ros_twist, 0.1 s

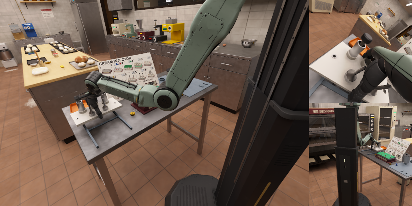R 694 -167 63, 0 -4 -100, 75 -66 3, 115, tips 19 -17 145, 28 133 144, 6 132 147, -16 132 143. Base. Camera 211 472 535, 16 -83 -53, -99 -15 -6

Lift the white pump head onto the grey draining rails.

twist: {linear: {x: 0.009, y: 0.009, z: -0.087}, angular: {x: 0.00, y: 0.00, z: 0.00}}
gripper: {position: 0.115}
thumb: {thumb_x: 0.000, thumb_y: 0.000, thumb_z: 0.000}
index: {index_x: 0.000, index_y: 0.000, index_z: 0.000}
middle: {middle_x: 0.000, middle_y: 0.000, middle_z: 0.000}
ring: {ring_x: 0.000, ring_y: 0.000, ring_z: 0.000}
cmd_vel: {linear: {x: 0.000, y: 0.000}, angular: {z: 0.00}}
